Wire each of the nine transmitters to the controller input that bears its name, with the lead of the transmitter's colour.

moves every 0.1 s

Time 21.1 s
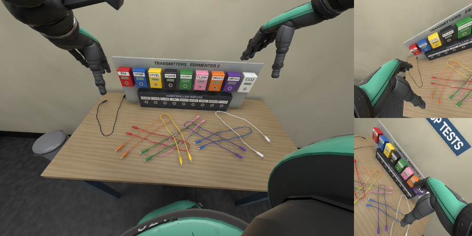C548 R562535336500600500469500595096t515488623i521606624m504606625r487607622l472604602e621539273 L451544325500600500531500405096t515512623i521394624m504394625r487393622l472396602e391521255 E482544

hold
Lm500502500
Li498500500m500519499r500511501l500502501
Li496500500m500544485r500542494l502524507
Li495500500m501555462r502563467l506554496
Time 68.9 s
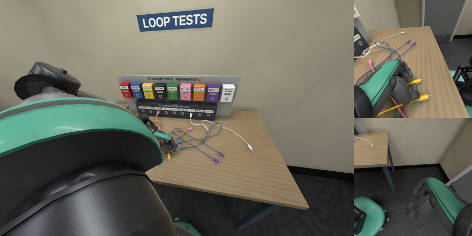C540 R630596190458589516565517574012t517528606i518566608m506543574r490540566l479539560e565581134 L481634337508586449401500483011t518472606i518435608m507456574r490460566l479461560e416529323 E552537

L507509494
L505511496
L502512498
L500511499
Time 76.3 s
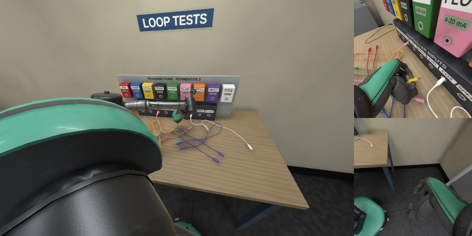C540 R630596190458589516565517574012t517528606i518566608m506543574r490540566l479539560e565581134 L503622393528590534590487459001t517465606i518443608m507455562r490457555l478458551e437555335 E552537

L498507513499481500500
L499508514499481499500
L498512518500486499500
L497514521500492500500
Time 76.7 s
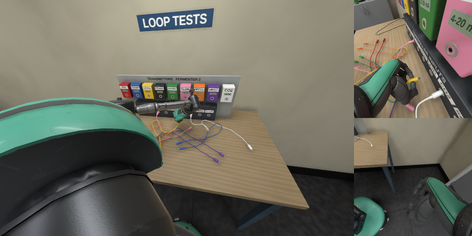C540 R630596190458589516565517574012t517528606i518566608m506543574r490540566l479539560e565581134 L502627401519590540598486484001t517465606i518443608m507455562r490457555l478458551e446562336 E552537

L497514520
L499511517t502490496i502510495
L500506510t503489495i503511494
Lt502492497i501508496
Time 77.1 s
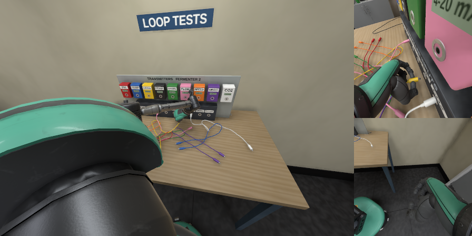C540 R630596190458589516565517574012t517528606i518566608m506543574r490540566l479539560e565581134 L501631406518590540598487485001t517465606i523443608m507455562r490457555l478458551e451565336 E552537

Li499508495
Lt502492496i497508495
hold
hold
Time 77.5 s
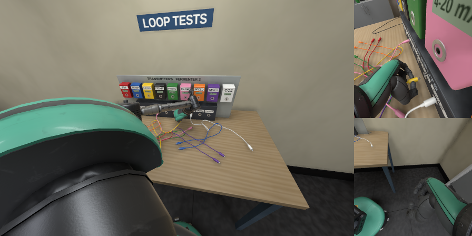C540 R630596190458589516565517574012t517528606i518566608m506543574r490540566l479539560e565581134 L501631406518590540598487485001t517465606i518443608m507455562r490457555l478458551e451565336 E552537

L500500503501497500500
L500500505502495500500
L501500506502496500500
L501500505501497500500
